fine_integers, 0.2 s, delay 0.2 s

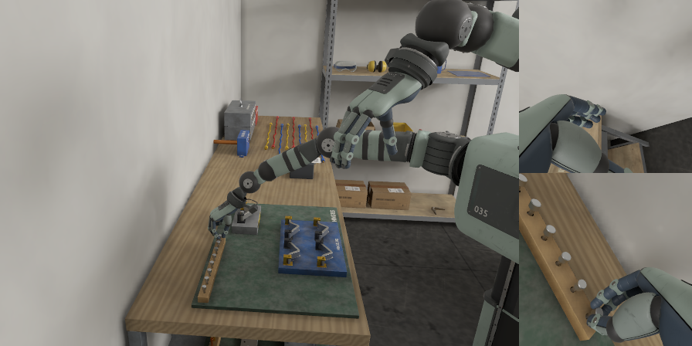R 550 -615 911, 1 0 -100, 97 -25 1, 4, tips 13 32 104, 20 48 105, 5 49 105, -8 33 53. L 567 58 1415, 0 0 -100, -100 0 0, 81, tips 13 10 103, 18 -89 104, 3 -89 105, -11 -90 102. Base. Camera 951 507 1613, -40 -84 -38, -90 43 2
54973,-61547,91140,24851,19199,125,422,1253,3162,10438,2003,4813,10528,478,4875,10495,-833,3346,5317,56702,5834,141506,-22215,22211,43,8060,1262,1029,10332,1775,-8900,10427,334,-8949,10526,-1056,-9013,10209,0,0,0

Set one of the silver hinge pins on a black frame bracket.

55061,-61541,91542,24851,19200,123,0,1303,3986,10196,1895,4337,10371,466,4497,10344,-832,3346,5037,56714,5824,141496,-22209,22206,57,8060,1261,1029,10332,1776,-8900,10427,335,-8949,10526,-1057,-9013,10209,1,-8,-3
